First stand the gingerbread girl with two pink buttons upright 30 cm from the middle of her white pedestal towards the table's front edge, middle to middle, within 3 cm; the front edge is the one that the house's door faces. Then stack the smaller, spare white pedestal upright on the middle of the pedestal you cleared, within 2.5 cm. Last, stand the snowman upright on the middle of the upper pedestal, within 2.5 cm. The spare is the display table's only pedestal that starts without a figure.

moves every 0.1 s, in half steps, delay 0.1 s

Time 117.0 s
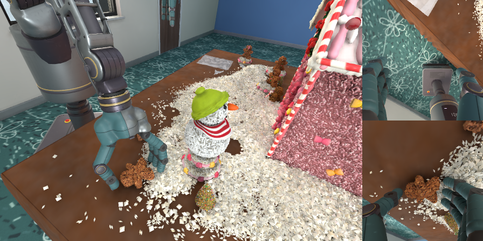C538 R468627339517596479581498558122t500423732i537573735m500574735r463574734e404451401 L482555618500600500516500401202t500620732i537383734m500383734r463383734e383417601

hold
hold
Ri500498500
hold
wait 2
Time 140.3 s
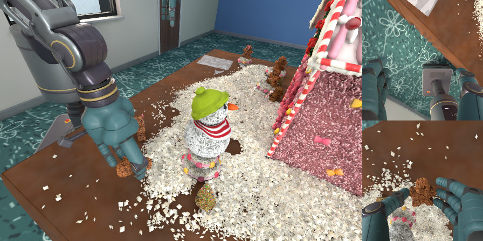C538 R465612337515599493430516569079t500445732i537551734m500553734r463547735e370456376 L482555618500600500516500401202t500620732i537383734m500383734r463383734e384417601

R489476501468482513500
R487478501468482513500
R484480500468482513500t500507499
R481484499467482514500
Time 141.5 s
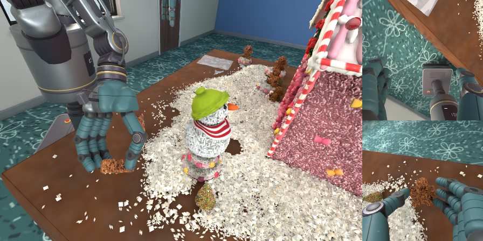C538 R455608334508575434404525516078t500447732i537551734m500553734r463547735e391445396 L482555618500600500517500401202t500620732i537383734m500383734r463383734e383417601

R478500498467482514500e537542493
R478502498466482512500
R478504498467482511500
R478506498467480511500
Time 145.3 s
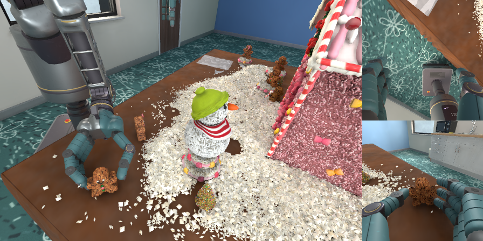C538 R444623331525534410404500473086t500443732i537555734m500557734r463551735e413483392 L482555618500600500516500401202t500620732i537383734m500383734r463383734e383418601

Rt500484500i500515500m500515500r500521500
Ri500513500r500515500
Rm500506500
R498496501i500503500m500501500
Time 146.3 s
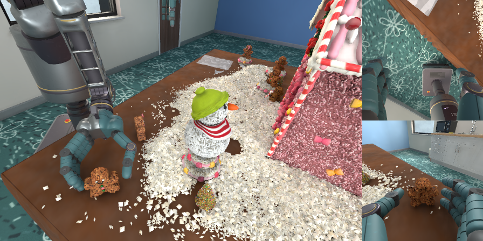C538 R444622331526534410404500473115t500427732i537570734m500570734r463570735e413482392 L482555618500600500516500401202t500620732i537383734m500383734r463383734e383418601

R496442502502500499500
R498442501505504497500
R498452501511510494500
R500468500519514489500
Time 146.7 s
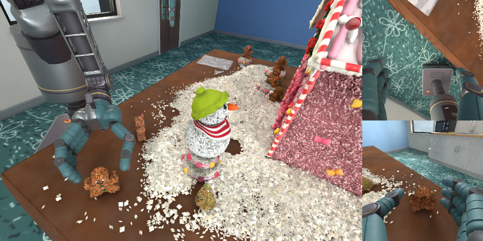C538 R444610331524538410403503476115t500427732i537570734m500570734r463570735e407468393 L482555618500600500517500401202t500620732i537383734m500383734r463383734e383418601

R499480498524518485500e460444497
R498484496528520485500e454446495
R499484498528522485500
R499482498528520485500
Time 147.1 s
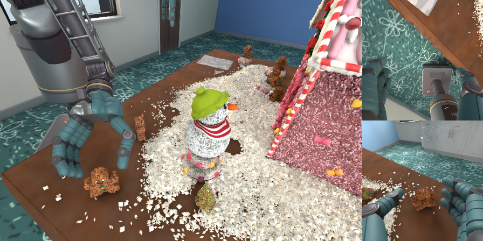C538 R444608331516552416402517492115t500427732i537570734m500570734r463570735e399455393 L482554618500600500517500401202t500620732i537383734m500383734r463383734e384417601

R496486500530520484500
R494486497530520484500
R495484496531518485500
R494486494529518486500
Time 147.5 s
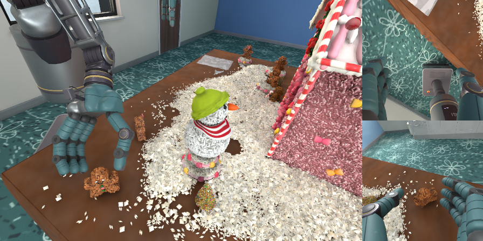C538 R444606331511565425404527510115t500427732i537570734m500570734r463570735e392447394 L482555618499600500517500401202t500620732i537383734m500383734r463383734e384418601

R495486496528518485500
R493488495530520484500
R492486493530520484500
R490488494528520485500
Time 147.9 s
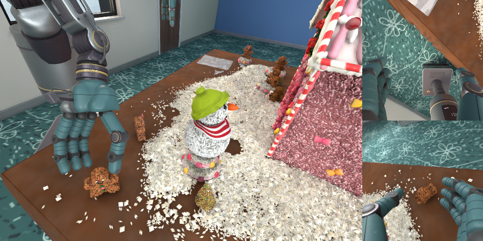C538 R443605330508580441412534533115t500427732i537570734m500570734r463570735e381437396 L482555618499600500516500401202t500620732i537383734m500383734r463383734e384418601

R492490493528518485500t500503500i500497500m500497500r500497500
R490492494528518485500t500509500i500491500m500491500r500492500
R491490491528520485500t500512500i500488500m500488500r500488500e464494488
R489492492530520484500t500512500i500488500m500488500r500488500
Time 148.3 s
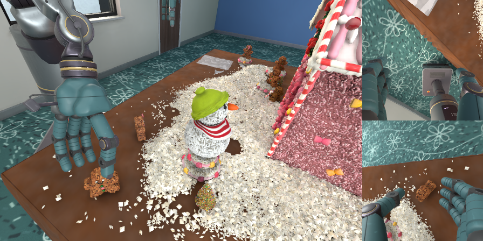C538 R442604329510589456422534552101t500434732i537563734m500563734r463564735e374434395 L482555618500600500516500401202t500620732i537383734m500383734r463383734e384418601

R489494492530518484500t500505500i500497500m500497500r500496500
R490496494528518485500t500503500i500498500m500499500r500499500
R488498495528520485500i500498500m500498500r500498500
R488500495530520484500t500505500i500495500m500495500r500495500
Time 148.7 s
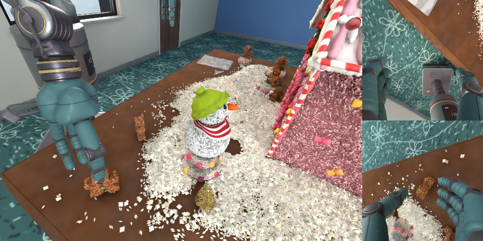C538 R441603327515595473435530570091t500439732i537558734m500559734r463558735e364436389 L482555618499600500517500401202t500620732i537383734m500383734r463383734e384418601

R488500495530518484500
R486500496530518484500t500501500i500499500m500499500r500499500
R486500496530518484500t500504500i500498500m500498500r500498500
R486500496529520482500t500501500i500499500m500499500r500499500
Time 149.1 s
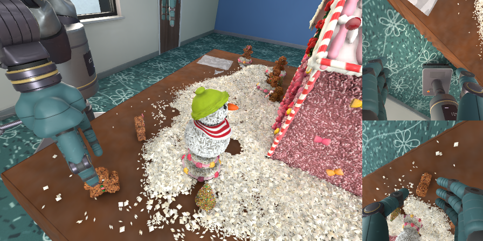C538 R439603326523597490450521584084t500443732i537554734m500555735r463555735e351442380 L482555618499600500516500401202t500620732i537383734m500383734r463383734e384418601

R488500495529520482500t500504500i500498500m500498500r500498500
R487500498530520484500t500501500i500499500
R487500498530518484500e430562456
R486500496525516484500
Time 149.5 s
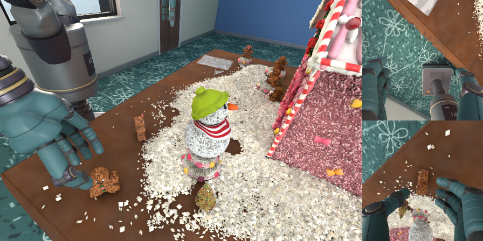C538 R438602324533594504463509593080t500445732i537553734m500553735r463553735e341449375 L482555618499600500516500401202t500620732i537383734m500383734r463383734e384418601

R483500493520514487500
R488500500513508491500
R493500504
hold
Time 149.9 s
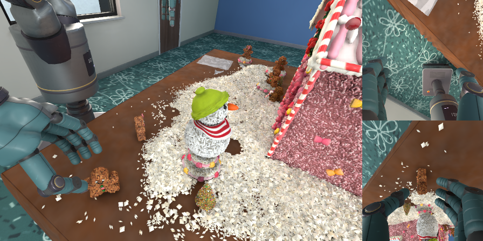C538 R436603323541590512472500596080t500445732i537553734m500553735r463553735e330458369 L482555618500600500517500401202t500620732i537383734m500383734r463383734e384418601

hold
R496496502
hold
R496496502
R497498504
hold
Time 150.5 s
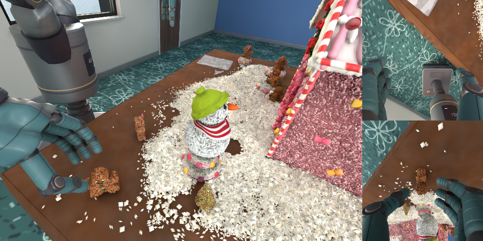C538 R436603323541590512472500596080t500445732i537553734m500553735r463553735e330458369 L482555618500600500516500401202t500620732i537383734m500383734r463383734e384418601

hold
hold
R503506501t500503500i500497500m500497500r500497500
R511520499t500505500i500495500m500495500r500495500
R521540500m500495500r500495500
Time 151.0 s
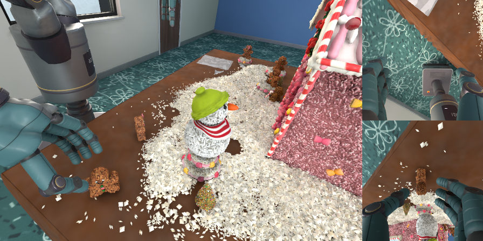C538 R437604323541590512471500596078t500446732i537552735m500552735r463552735e331460368 L482555618500600500517500401202t500620732i537383734m500383734r463383734e384418601

R527554503t500505500i500495500m500495500r500495500
R526558506498500501500t500505500i500495500m500495500r500494500
R524552507t500502500i500499500m500499500r500499500
R515536507t500504499i500498499m500498499r500497499
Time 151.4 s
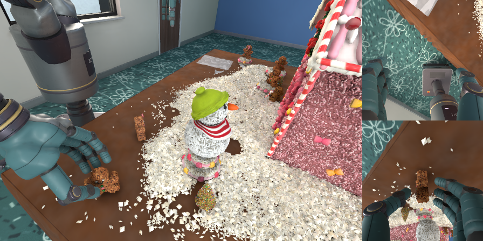C538 R442616324541590513471499596067t500451732i537546735m500546735r463546735e336469364 L482555618500600500516500401202t500620732i537383734m500383734r463383734e384418601

R508522507t500501500i500499500m500499500r500499500
R503508505t500504500i500498500m500498500r500497500
Rt500501500r500499500
Rt500502500r500499500
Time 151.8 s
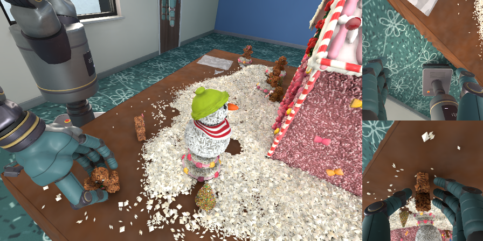C538 R445622325541591512471500596063t500454732i537545734m500545734r463544735e338472363 L482555618500600500517500401202t500620732i537383734m500383734r463383734e384418601

R498494501t500502500i500498500m500498500r500497500
Rt500508500i500492500m500492500r500492500
Rt500512500i500488500m500488500r500488500
Rt500512500i500489500m500488500r500488500
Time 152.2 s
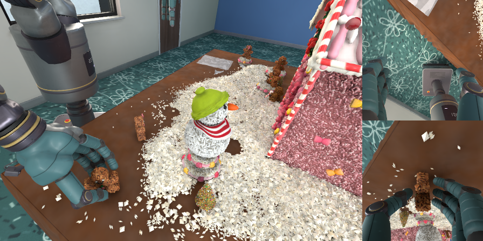C538 R445621325541591512471500596054t500458732i537540734m500540734r463539735e338471363 L482555618500600500517500401202t500620732i537383734m500383734r463383734e384418601

Rt500512500i500488500m500488500r500488500
Rt500501500i500499500m500499500r500499500
Rt500503499i500498499m500499499r500498499
Rt500505498i500499499m500499499r500498499
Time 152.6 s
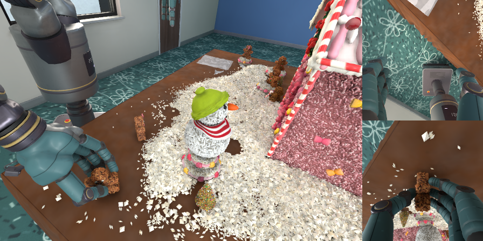C538 R445621325541591512471500596035t500467732i537530734m500531735r463530735e338471363 L482555618500600500517500401202t500620732i537383734m500383734r463383734e384418601

Rt500507498i500497499m500496499r500496499
hold
Rt500504499
Ri500498500r500497499
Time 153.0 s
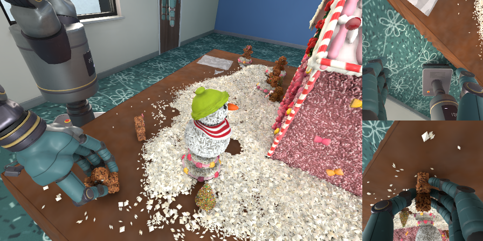C538 R445621325541591512471500596031t500470731i537529734m500529734r463528734e338471363 L482555618500600500517500401202t500620732i537383734m500383734r463383734e384418601

hold
hold
Rt500504499
hold
R498494501i500498500
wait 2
Rr500497499
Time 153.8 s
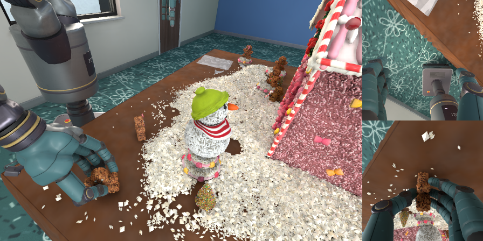C538 R445621325541591512471500596030t500471731i537528734m500529734r463528734e338471363 L482555618500600500516500401202t500620732i537383734m500383734r463383734e384418601

Ri500498499m500497499
hold
R498490501m500497500r500497500
R498482501
R496470502m500498500
R496458502t500504499m500497499
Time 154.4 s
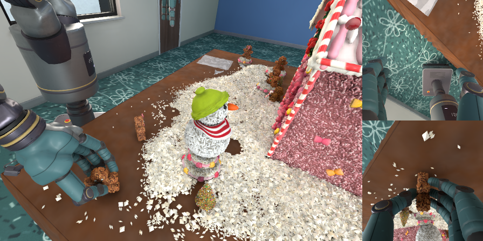C538 R445619325541591512471500596029t500471731i537528734m500528734r463527734e338469364 L482555618500600500516500401202t500620732i537383734m500383734r463383734e384418601

R499440503500504500500i500498500
R501420506500512500500
R508412519500520500500
R515420531500528500500r500497499
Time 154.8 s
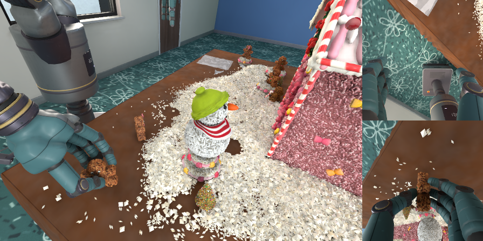C538 R445607325541591509477501597029t500471731i537527734m500528734r463527734e337456370 L482555618500600500517500401202t500620732i537383734m500383734r463383734e384418601

R524440544501534502500
R533456555503536501500
R537472564501536502500
R538484566500536500500
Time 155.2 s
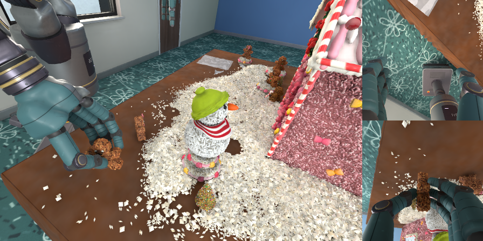C538 R451596335543590499503500600029t500471731i537527734m500528734r463527734e346440381 L482555618500600500517500401202t500620732i537383734m500383734r463383734e384418601

R536490562498532501500e570458548
R527492549499524503500
R522492540501520502500
R522492536501520502500e557480537
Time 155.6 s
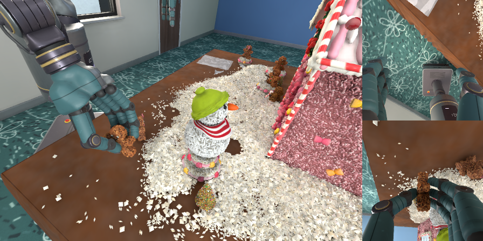C538 R458595346541590490523500597028t500471731i537527734m500528734r463527734e356433389 L482555618500600500516500401202t500620732i537383734m500383734r463383734e384417601

R521494534500518500500
R519494531500514500500
R514494526498512501500
R514492526499514503500e551488538
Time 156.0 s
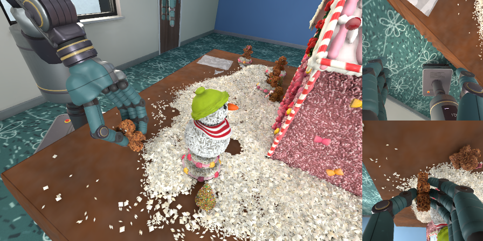C538 R464595353540590485537500593028t500471731i537527734m500528734r463527734e368427399 L482555618500600500517500401202t500620732i537383734m500383734r463383734e383417601

R515492528501514502500
R513494525499514503500
R515494524498514501500
R519494526498514501500
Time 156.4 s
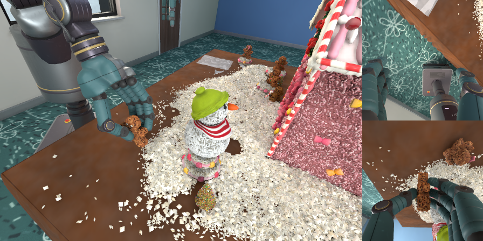C538 R467595358538591482545499589028t500471731i537527734m500528734r463527734e374425405 L482555618500600500517500401202t500620732i537383734m500383734r463383734e383417601

R519494526498514501500
R515494524498514501500e549496544
R516494525500514500500e547498545
R519494526500516500500e554498553
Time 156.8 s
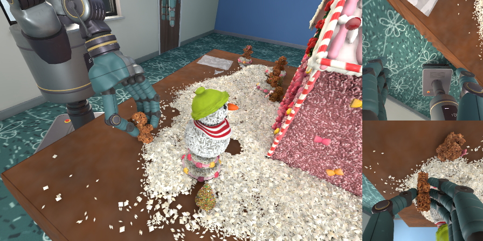C538 R471595363536591477555500584028t500471731i537527734m500528734r463527734e386423417 L482555618500600500516500401202t500620732i537383734m500383734r463383734e383417601

R524494530498516501500e557500558
R523494529498516501500e555502559
R524494530498518501500e556504561
R532494537498522501500e561506569
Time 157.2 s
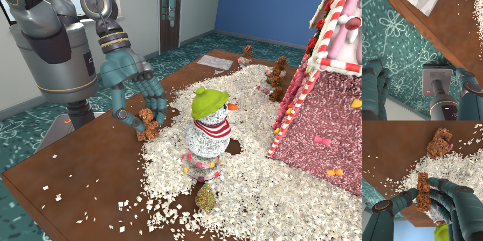C538 R476595369533591473564499576028t500471731i537527734m500528734r463527734e396422428 L482555618500600500516500401202t500620732i537383734m500383734r463383734e383417601

R541494546498526501500e566512578
R552494558498526501500e565516581
R565494569497520499500e560520576
R572504572497512499500e562528567
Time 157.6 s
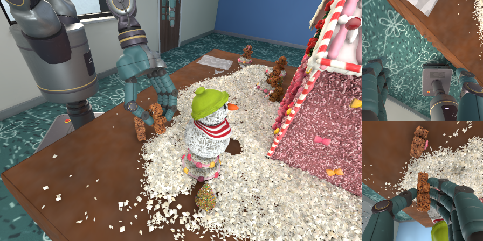C538 R485595379527591468577499564028t500471731i537527734m500528734r463527734e407424442 L482555618500600500516500401202t500620732i537383734m500383734r463383734e383417601

R573518567e563538552
R562544542e567552534
R540572506
R521582484
